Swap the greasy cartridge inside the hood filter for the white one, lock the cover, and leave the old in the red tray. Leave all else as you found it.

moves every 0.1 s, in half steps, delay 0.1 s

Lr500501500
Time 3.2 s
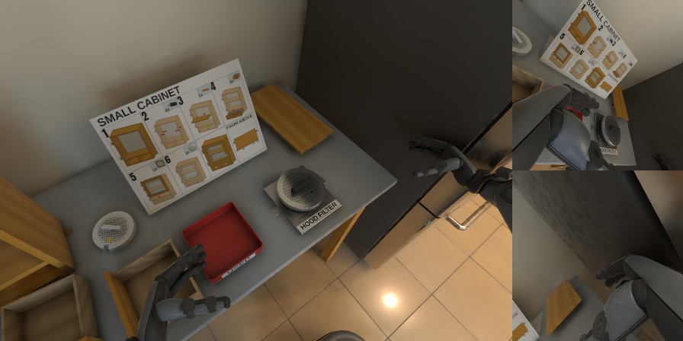C556 R608654369407527523525502597096t517487622i529606624m506607625r482607621e651647244 L479626282587511548548461421096t517513622i529394624m506393625r482393621e499645173

R480498494501496502500i500499500r500496500 Lt500499500i500501500r500504500
R447496484501492506500t500514504i500492503m500496501r501494500 Lt500485504i499508503m500505501r501506500
R415492476502486505500t500502501i500498501m500497500r500498500 Lt500498501i500502501m500503500r500502500
R394490468506482499500t500505501i499495501m500495500r500495500 Lt500495501i499505501m500505500r500504500
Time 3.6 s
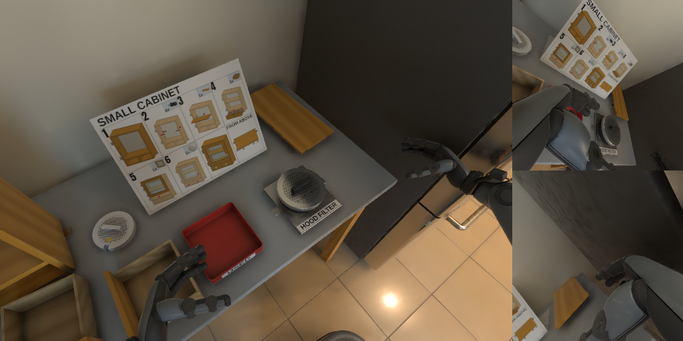C556 R594653364404524516517501599093t517494624i529602625m506604625r482603621e648648243 L479626282587511548548461421092t517506624i529398625m506397625r482398621e499645173

R384490464510480493500t500505500i500496500m500491500r500495500 L500498500t500498499i500504499m500504499r500505500
R379486464514480492500t500505500i500495500m500489500r501492500e484508507 Lt500497500i500505500m500505500
R379484464517480488500t500509500i499492500m500489500r501489500e489506516 Lt500492500i500504500m500505500r500505500
R384484464516480486500t500505500i500497500m500500499r500495500e480510520 Lt500493500i500505500m500506500r500505500
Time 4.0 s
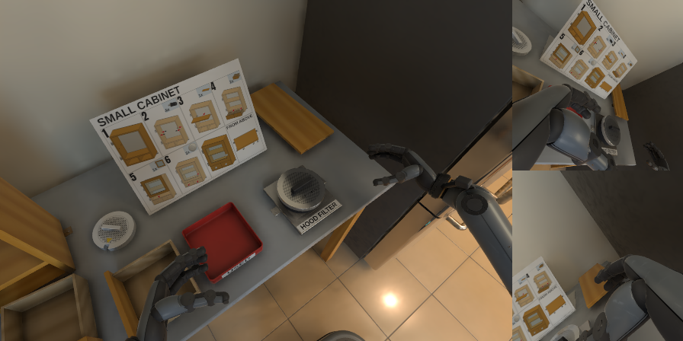C556 R568651356405531505502490599076t517501624i528594625m506592625r483592621e644650245 L479626282587512548548461421081t517501625i528404625m506402625r483404621e499645173

R386484460516476482500t500519501i499490501m500497500r500496500 L500498500m500510500r500505500
R388482455516472476500t500501500i500500499m500497500r500498500 Lt500495499i500504500m500505500r500505500
R390484452517468469500t500503499i500495499m500490500r501493500 Lt500497500i500505500m500505500r500505500
R388484449519464463500t500503499i499492499m500488500r501488500 Lt500495500i499505500m500505500r500506500
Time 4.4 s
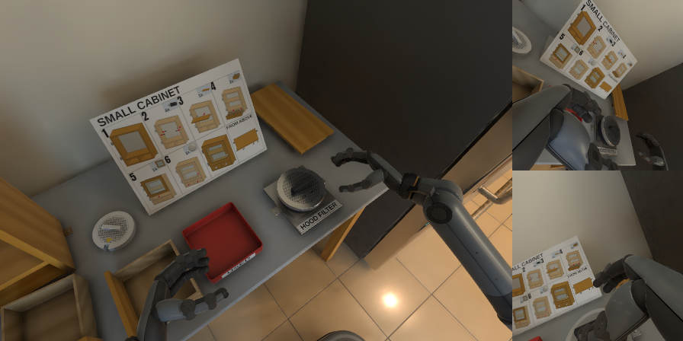C556 R547648347412546491481481596066t517507624i528590625m506589625r484589621e638653252 L479626282587511548548461421070t517495624i528409625m506409625r483409621e498645173

R389484451523462453500t500508499i499488500m500488500r501488500 Lt500492500i499510500m500511500r501510500
R387482456530464443500t500510500i499487500m500488500r501489500 Lt500490500i500505500m500503500r500505500
R399484468536468432500t500510500i499488500m500488500r501489500 Lt501476497i499513499m500506499r500505500
R420490483541476423500t500510500i499490500m500495500r500495500 L498498501t500499500i500502500m500503500r500503500
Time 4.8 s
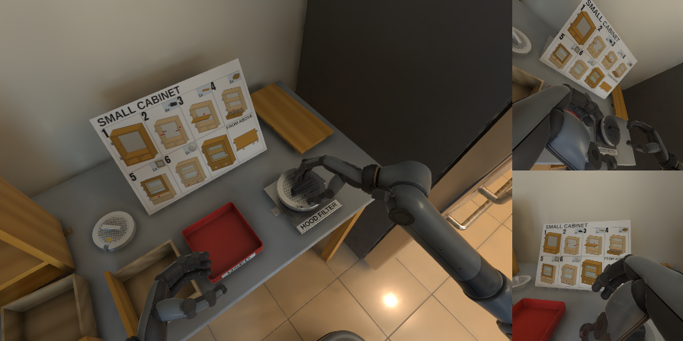C556 R522646337450585487443479580038t517519624i526574625m506572625r485573621e628653275 L479626282587511548548461422043t517479623i526421624m506417624r484417621e498645173

R453496497537486425500i500495500m500495500r500495500 L500498500t500499500i500505500m500509500r501508500
R481500506526496436500t500503500i500497500 Lt499502501i500504501m500505501r500505500
R500504504514500448500t500506499i500495499m500497499 Li500505500m500509500r501509500
R510506498503500462500t501516496i499489498m500494498 L502498499i499505500m500505500r500505500
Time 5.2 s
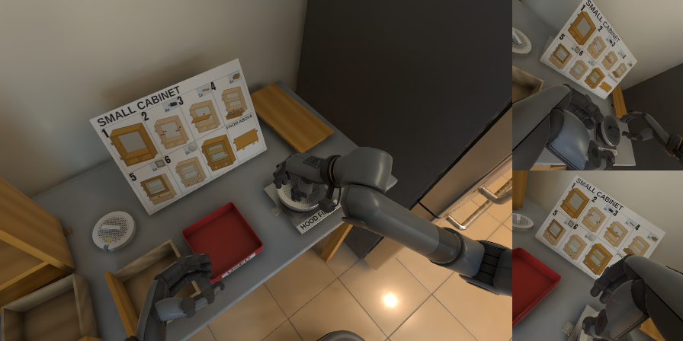C556 R519647339490599501434492575029t517524624i526569625m506569625r485570621e615645295 L479626282587511548548461422040t517481624i526425625m506424625r485424621e498644173

R509504496498500477500t499500500i500499500m500499500 Lt500496500i499506500m500505500r500505500
R503502497t500496501i500503501m500501501 Lt500496500m500504500r500504500
Lt501486497i499508498m500504499
Lt500498500i500501500m500502500
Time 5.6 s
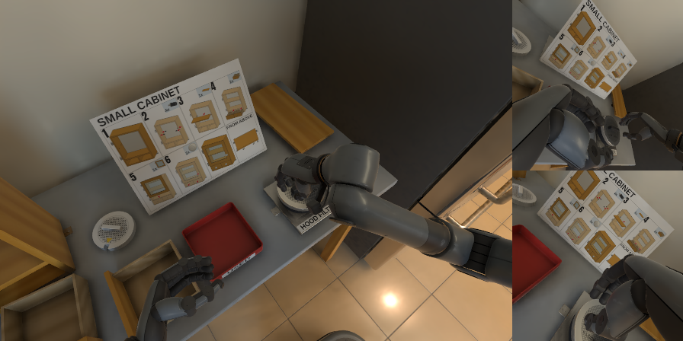C556 R521647338500600500434500575027t517525624i525568625m506569625r485569621e612643298 L479625282587511548548461421023t517472623i525433624m506431624r485430621e498644173

Rt500499500i500501500
L498498501
L500492504502498495500i500499500
L502484510502496486500e499502503
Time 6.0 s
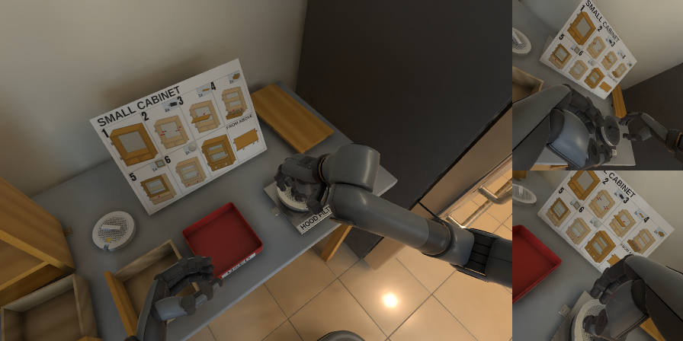C556 R521647338500600500434500575028t517525624i525569625m506569625r485569621e612643298 L479625282587510549548461422028t517475624i526431625m506431625r485431621e498645173

L503472516503492477500e496500502
L502460523504490470500e495500504
L499452529506488460500e495502509
L498444529508488448500e495502509
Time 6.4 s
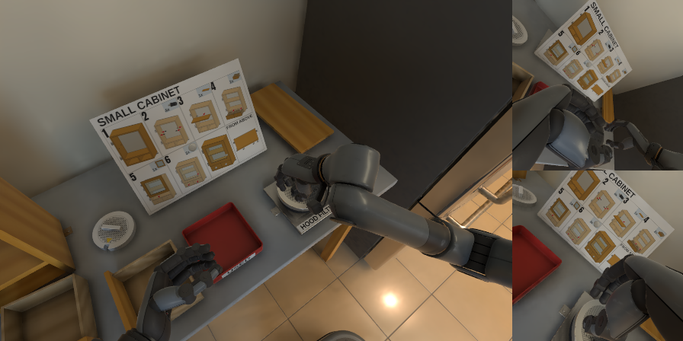C556 R521647338500600500434500575028t517525624i525569625m506569625r485569621e612643298 L479614288582484555542451424028t517476624i526431625m506431625r485431621e497645175

L494436531508488438500e493502510
L490432531506488430500e494502511
L485430531506490419500e493502514
L480432529504494411500e493502514
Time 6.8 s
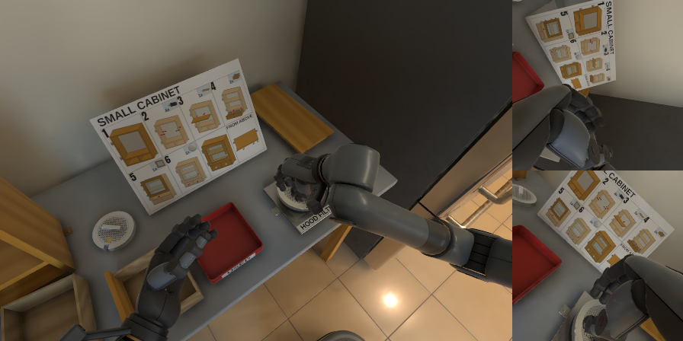C556 R521647338500600500434500575028t517525624i525569625m506569625r485569621e612644298 L476598295556442559516437424028t517476624i526431625m506431625r485431621e495645177

L473440529503498403500e491502515
L467450530502502394500e491502515
L463462530499508389500e492502517
L463476530498512385500e492502517
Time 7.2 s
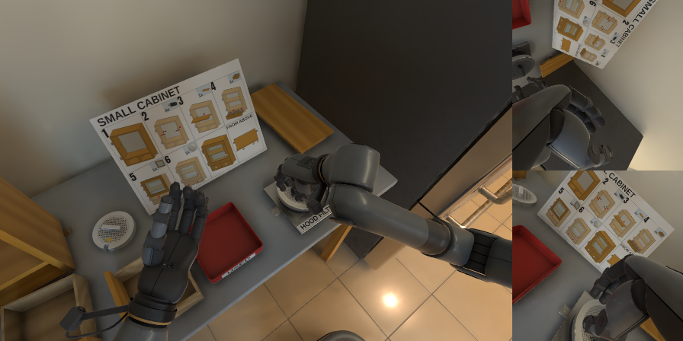C556 R521647338500600500434500575028t517525624i525569625m506569625r485569621e612643298 L466587302498419559463446425028t517476624i526431625m506431625r485431621e493645181

L465494531497514383500e491502515
L471510534497518379500e491502515
L479524537496520382500e491502515
L488536538494520382500
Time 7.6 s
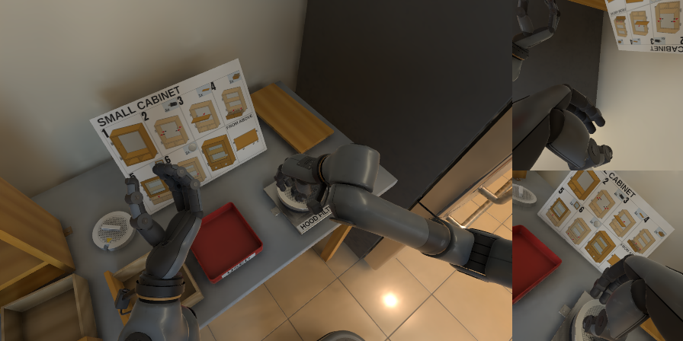C556 R521647338500600500434500575028t517525624i525569625m506569625r485569621e612644298 L459589309449443564427490433028t517476624i526431625m506431625r485431621e491646184

L496546537494520387500
L509552535494520391500
L517556534492518397500
L525556533490516404500e488496512
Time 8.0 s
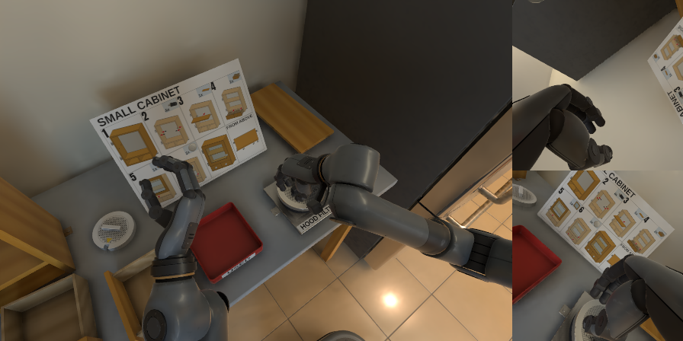C556 R521647338500600500434500575028t517525624i525569625m506569625r485569621e612644298 L459602317434499575434548442028t517476624i526431625m506431625r485431621e490646187

L530554528490512413500e486496508
L531550521490508422500e491498508
L531544517490508432500e492498508
L531538515490506443500e492498506
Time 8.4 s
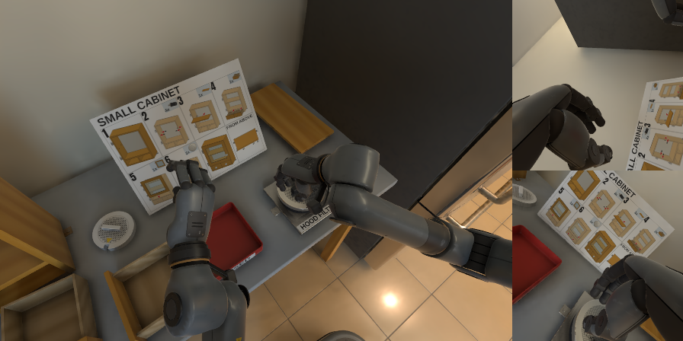C556 R521647338500600500434500575028t517525624i525569625m506569625r485569621e612644298 L467615323453541578467574441028t517476624i526431625m506431625r485431621e488646190

L528532509491504454500e493498505
L522524506493502464500e495498504
L515514504496502476500e497498503
L508506503e499500503
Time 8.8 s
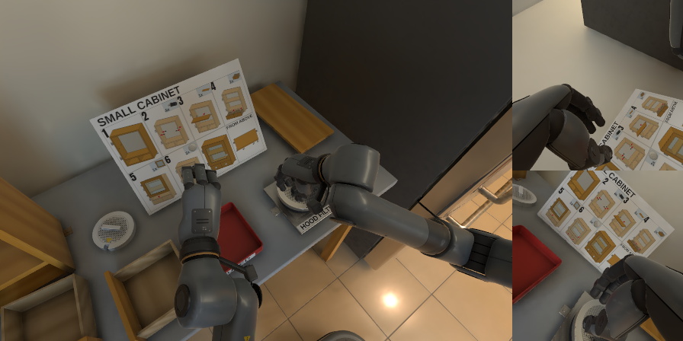C556 R521647338500600500434500575028t517525624i525569625m506569625r485569621e612644298 L472621324469557576488577438028t517476624i526431625m506431625r485431621e487646191

L503502501499500498500e498500501
hold
L500500500500500500500
hold
B502500498
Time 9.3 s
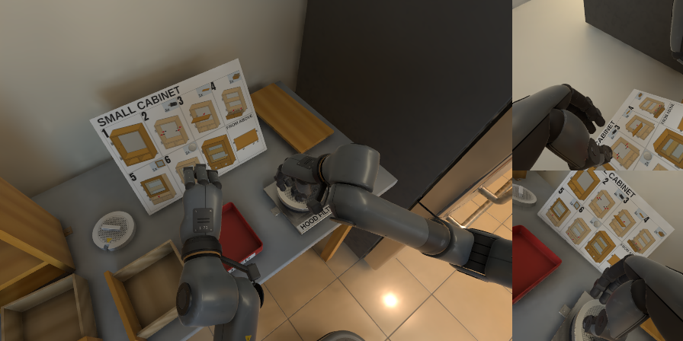C556 R521647338500600500434500575028t517525624i525569625m506569625r485569621e612644298 L473622324469557576488577437028t517476624i526431625m506431625r485431621e487646191

B512500487
B526499472
R500506509 B534499462
L498506514 B531499467
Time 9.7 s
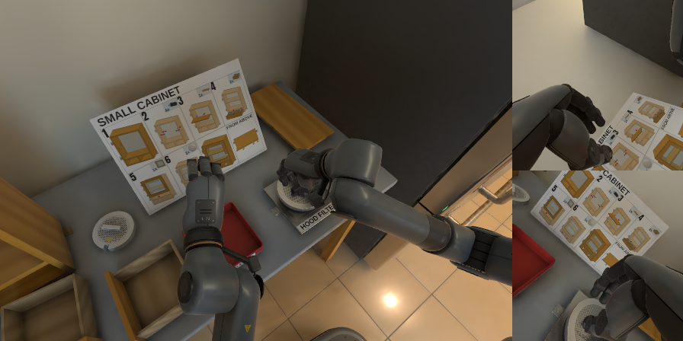C556 R524646346500600501438499579028t517525624i525569625m506569625r485569621e614644304 L475621335473557578485577439028t517476624i526431625m506431625r485431621e481646205

R502502504 B518500482
hold
hold
hold
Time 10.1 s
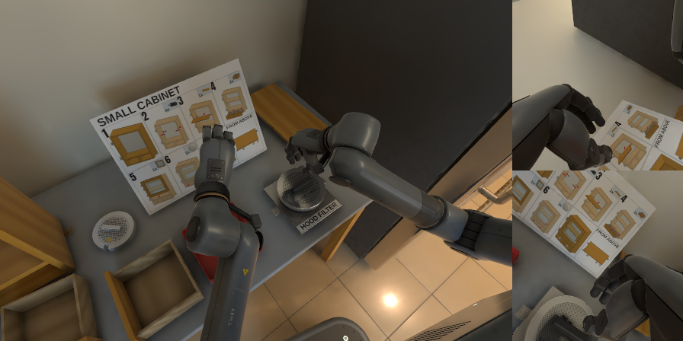C556 R528648357500600500442500582028t517525624i525569625m506569625r485569621e615644306 L478622349477558579482577438028t517476624i526431625m506431625r485431621e479646213

hold
L497508512
hold
hold
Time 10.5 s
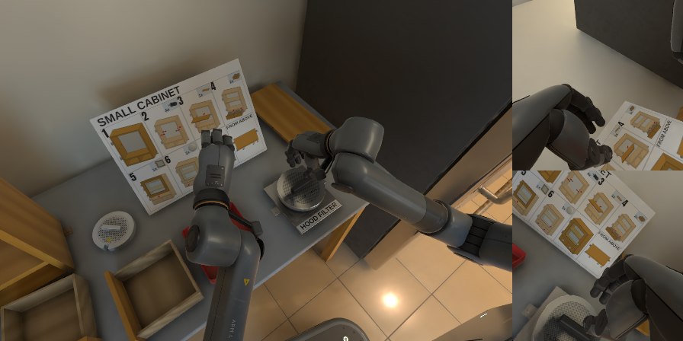C556 R527648356500600500442500581028t517525624i525569625m506569625r485569621e614644306 L478622348477557579482577439028t517476624i526431625m506431625r485431621e479646212

hold
hold
R503522501
R504544500t500501500i500499500m500499500r500499500
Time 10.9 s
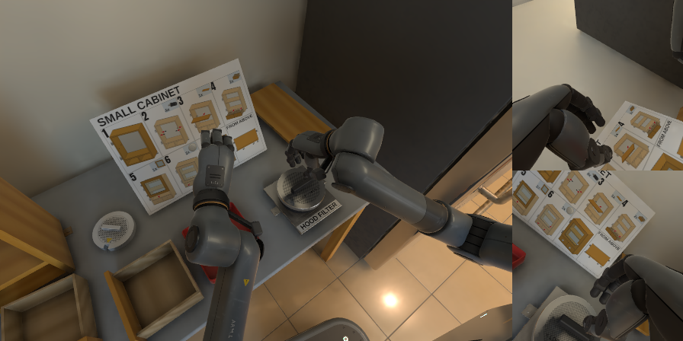C556 R528649356500600500442500581028t517525624i525569625m506569625r485569621e615644306 L478622347477557579482577439028t517476624i526431625m506431625r485431621e479646212

R507560495500502500500
R508570492
R507570495
R502558499t500502500i500497500m500497500r500497500
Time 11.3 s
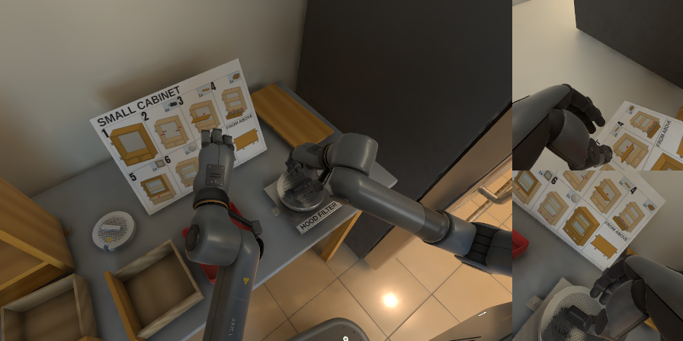C556 R529661355500600500443500582026t517525624i525568625m506568625r485569621e620647300 L478622347477557579482577439028t517476624i526431625m506431625r485431621e479646212

R500540500t500505500i500495500m500495500r500495500
R500526500i500495500m500495500r500495500
Rt500504500i499495500m500494500r500494500
R500502500t500504500i499495500m500494500r500494500
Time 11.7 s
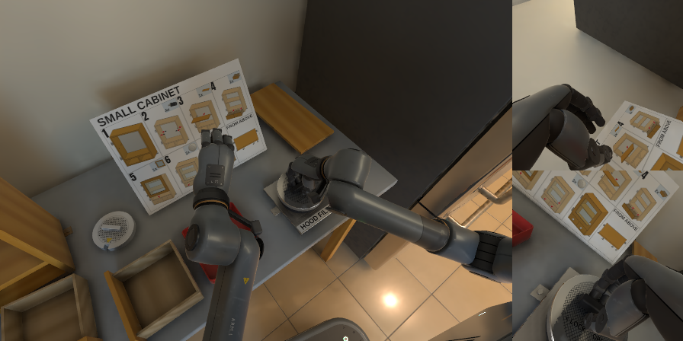C556 R529669355500600500443500582017t517529624i525563625m506563625r486564621e621648298 L478622347477557579482577439028t517476624i526431625m506431625r485431621e479646212

Rt500504500i500497500m500494500r500494500
Rt500504500i500500499m500500499r500499500
Rt500505500
Rt501510497i499493498m500495498r500497499
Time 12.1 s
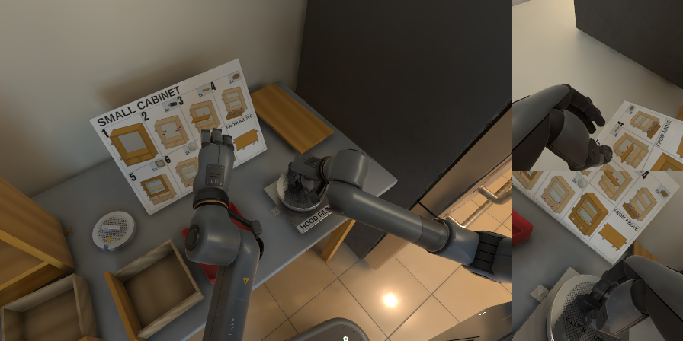C556 R529669355500600500442500582012t517532624i525561625m506561625r486560622e621648298 L478622347477557579482577439028t517476624i526431625m506431625r485431621e479646212

Rt503528488i498481494m500488496r500494498
Rt506542475i498471487m500482492r501491496
Rt507545471i498470485m500482491r501491496
R503500497500492500500t508546471
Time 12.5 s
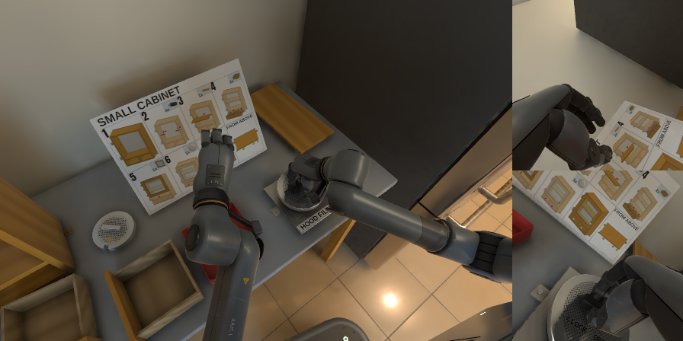C556 R529669355500600500442500582007t516535623i525559624m506559625r486559621e621648298 L478622347477557579482577439028t517476624i526431625m506431625r485431621e479646212

R503500497500478500500
R503500497499462498500i498470484m500482491
R504500494499448498500
R505500491500440500500t506544471i497468483m500483492r500496499
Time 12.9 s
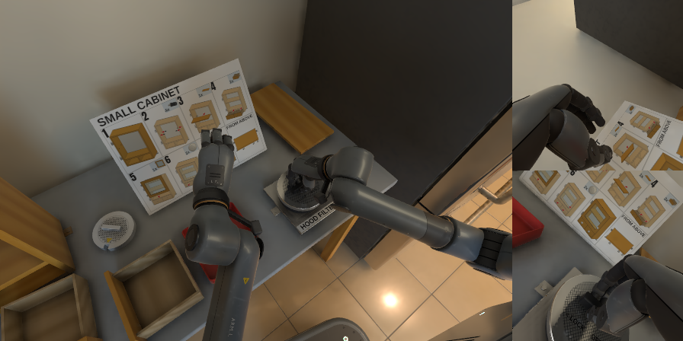C556 R529669355500600500427500568007t519536623i525561625m506558624r487556619e626645302 L478622347477557579482577439028t517476624i526431625m506431625r485431621e479646212

R505502491500438500500
R505502491499438498500
R506502493499438498500
R506502493499438498500
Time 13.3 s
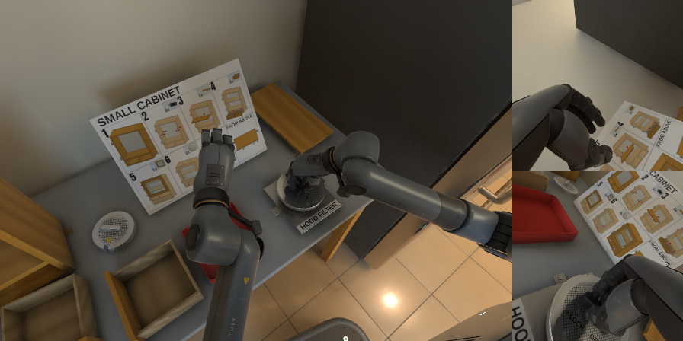C556 R530669354500600501403500524007t518536623i525560625m506558625r487556620e632639310 L478622347477557579482577439028t517476624i526431625m506431625r485431621e479646212

R506504493499438498500
R505504496498438501500
R505504496497438499500
R505504496499438498500
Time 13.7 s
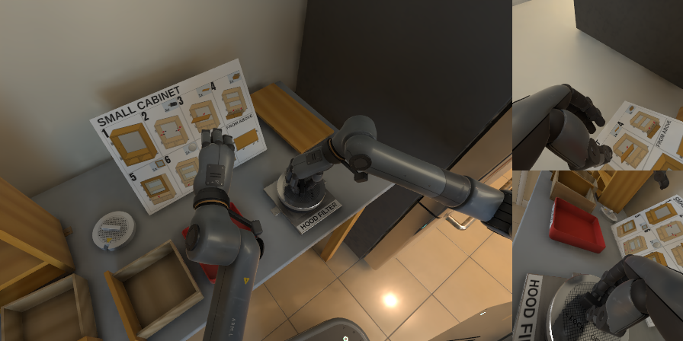C556 R531669354499600500401499484007t518536623i525560625m506558625r487556620e631632318 L478622347477557579482577439028t517476624i526431625m506431625r485431621e479646212

R505506496499438498500
R505506496499440498500
R505506498499440498500
R505506496500446500500
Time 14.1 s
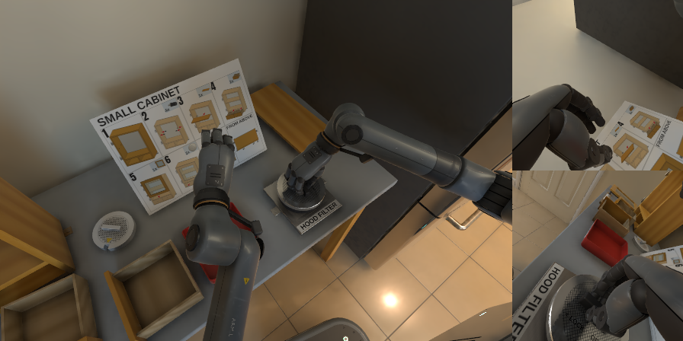C556 R532668354500600500421500438007t518535623i525559625m506558625r487556620e624626325 L478622347477557579482577439028t517476624i526431625m506431625r485431621e479646212

R503506497500454500500
R503506497499466498500
R503506497499476498500
hold
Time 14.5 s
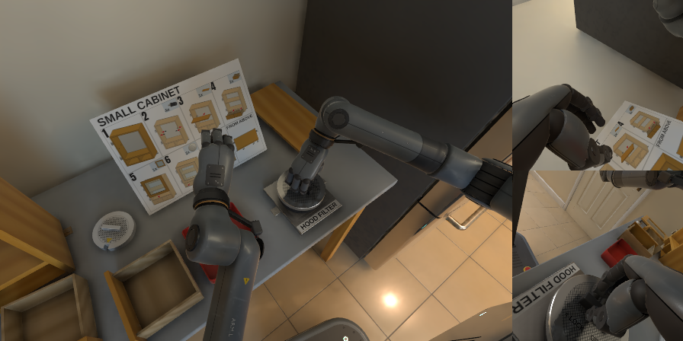C556 R533668354499600499439499420007t518535623i525559625m506557625r487556620e618623328 L478622347477557579482577439028t517476624i526431625m506431625r485431621e479646212

hold
hold
R500490496
R500472496
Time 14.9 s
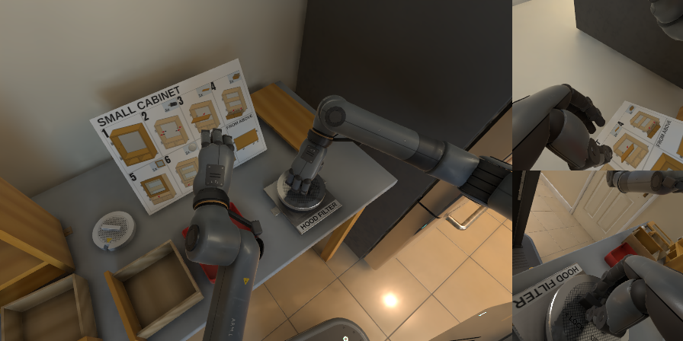C556 R533668354499600499440499420007t518535623i525559625m506557625r487556620e618623328 L478622347477557579482577439028t517476624i526431625m506431625r485431621e479646212

R500452496502498499500
R502438499503500501500 L504500498
R514434518509512511500 L519506503493494494500
R525434537515526524500 L536514508484488489500
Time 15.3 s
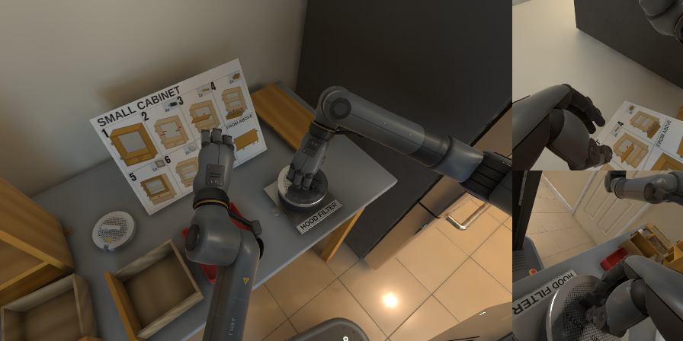C556 R534656355497600503438500421007t518535623i525559625m506558625r487557620e621620330 L479622347477559577484576437028t517476624i526431625m506431625r485431621e480647214

R541442554522538534500 L558520514478482484500
R547450562526544539500 L573528518471478480500
R548454564528546540500 L582532518468476477500
R543456564529546542500 L585534519465474476500e557510589
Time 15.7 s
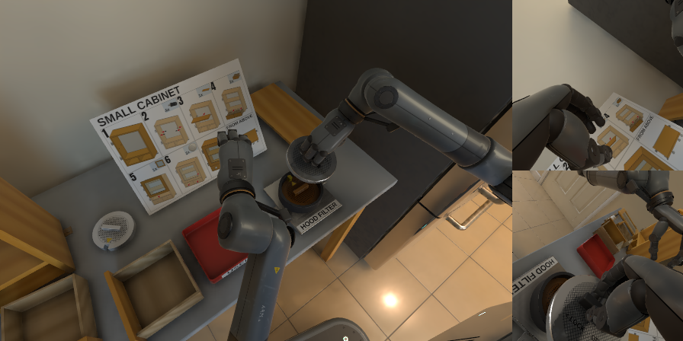C556 R541645367477595522420494441007t518535623i525559625m506558625r487557620e640624322 L491628350476574563502565424028t517476624i526431625m506431625r485431621e493652227

R542456565529546542500 L588534520463472475500e524494599
R542458565528546540500e542540431 L586534521463470475500e504478603
R540460561528544540500e523544433 L584536522462470473500e504470603
R536462556528542538500 L583538520462472473500e509464601
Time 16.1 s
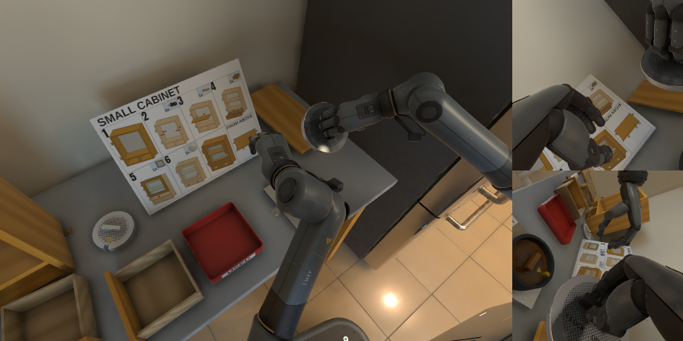C556 R551634384463574556408475471007t518535623i525559625m506558625r487557620e650632308 L513637354483593532534536413028t517476624i526431625m506431625r485431621e497649249

R533468549524538531500 L582538518465474474500e513460595
R526474539519530524500 L576538519468474477500e517458582
R516482526514520516500 L562540516472478482500e513464564
R507490516509512511500 L546542510478484485500e506472543
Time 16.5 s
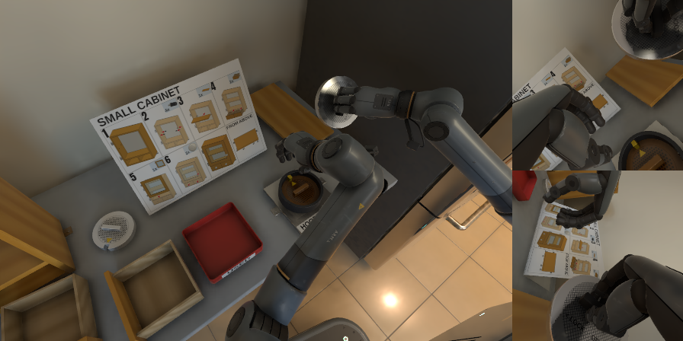C556 R557627393465558574409460488007t518535623i525559625m506558625r487556620e649639299 L530646357496600506554507416028t517476624i526431625m506431625r485431621e500640266

R503496507 L527538506487492490500e497484519
R501498502501502502500 L510528502496498495500e491494504
Rt505545471r500496499 L500514500e490500498
hold
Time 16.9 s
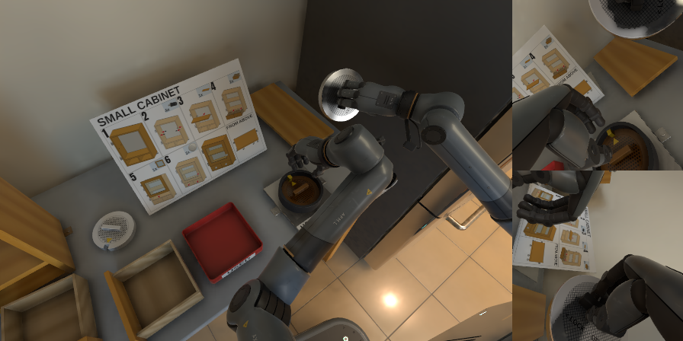C556 R558627395465555576410458489007t517535623i525559625m506558625r487557621e648640298 L534653358500600499557500418028t517476624i526431625m506431625r485431621e499638269

hold
R499500498 L500500500
Rr500493498 L499504498t500499500
L497518499e486498498
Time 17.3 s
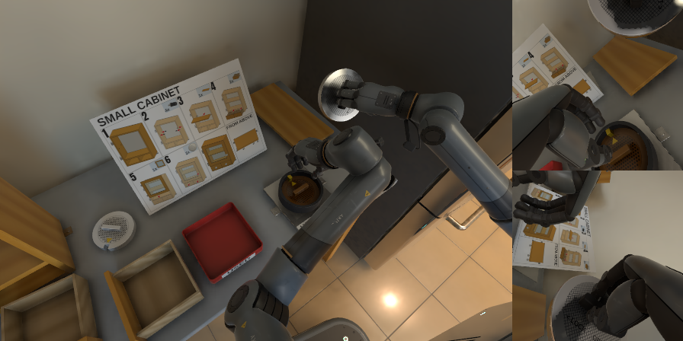C556 R558627395465555576410458489007t516535623i525559625m506558625r486558621e648640298 L534653358500600500557500418028t517476624i526431625m506431625r485431621e499638269

L495536498i500501500m500501500r500501500e470496496
L492558497e460494494
L493570499502500499500e468498486
L495564498e485504485
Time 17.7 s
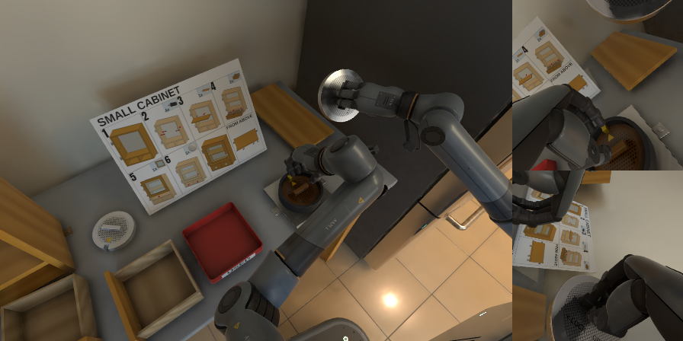C556 R558627395465555576410458489007t516535623i525559625m506558625r486558622e648640298 L532664358500600500557500418027t517475624i525432625m506432625r486432621e492637267

L498556496t500497500i500503500m500503500r500503500
L499538498t500494500i500505500m500505500r500505500
L500524500i500505500m500505500
L500510500t500495500i499505500m500505500r500505500
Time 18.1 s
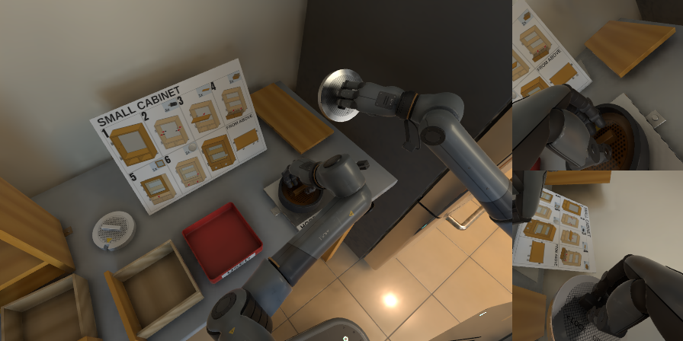C556 R558627394465555576410458489007t516535623i525559625m506558625r486558622e648640298 L532673357500600500557500418020t517471624i525435625m506435625r486435621e492639265

Lt500495500i499505500m500505500r500505500
Lt500499500i499505500m500505500r500505500
Li499506500m500506500r500505500
Li499506500m500506500r500505500
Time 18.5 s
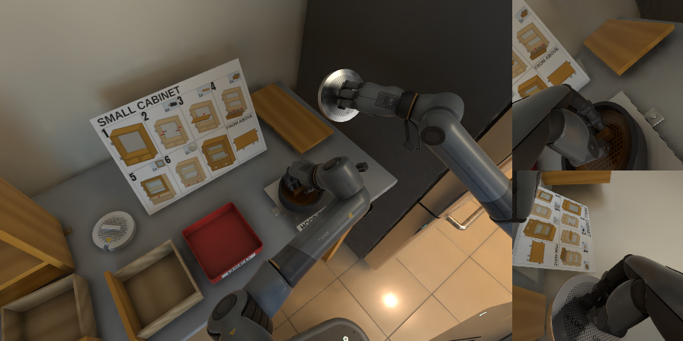C556 R558627394465555576410458489007t516535623i525559625m506558625r486558622e648640298 L532674357500600500557500418011t517468624i525441625m506441625r486441621e492639265

Lt501492498i500503499m500501499r501506500
Rt507545472m500482490r501492497 L500500500t502478492i499508496m500502497
Lt504467486i499513493m500505496r500504498
L500496500t504467485i499515493m500507496r500506497
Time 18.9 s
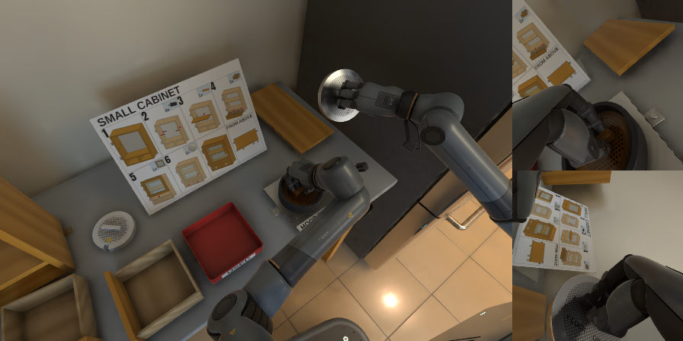C556 R558627394465555576410458489007t516535623i525559625m506558625r486558622e648640298 L532674357500600500557500418007t517467623i524443625m506443624r487444622e492639265

L497480499t504469486i499516493r501507497
L497462499r501506497
L499450498
L499444498r501507497
